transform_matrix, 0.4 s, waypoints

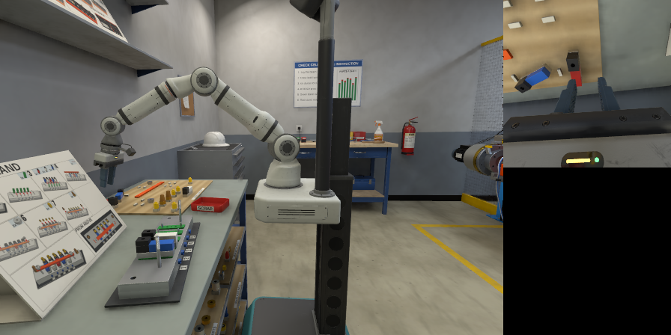R 740 161 120, 23 -1 -97, 3 100 0, 32. Base. Camera 89 1102 347, 9 -98 -18, -100 -9 -2
matrix: -0.972 0.035 0.233 0.740 0.034 0.999 -0.008 0.161 -0.233 0.000 -0.972 0.120; gripper: 0.032
base: 0.000 0.000 0.000

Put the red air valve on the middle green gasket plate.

matrix: -0.971 0.052 0.233 0.768 0.050 0.999 -0.012 0.133 -0.233 0.000 -0.973 0.087
